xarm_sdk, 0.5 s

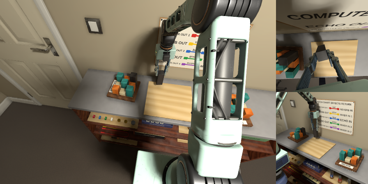R 587 101 985, 0 0 -100, 21 -98 0, 39. Base. Camera -8 148 1569, 58 10 -81, 16 -99 0
arm.set_servo_cartesian([587.0, 100.7, 985.5, -179.9, -0.1, 12.2])
arm.set_gripper_position(239)
base.move(0.0, 0.0, 0.0)

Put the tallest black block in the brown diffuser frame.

arm.set_servo_cartesian([566.8, -17.0, 1020.5, -179.8, -0.1, 9.7])
arm.set_gripper_position(0)
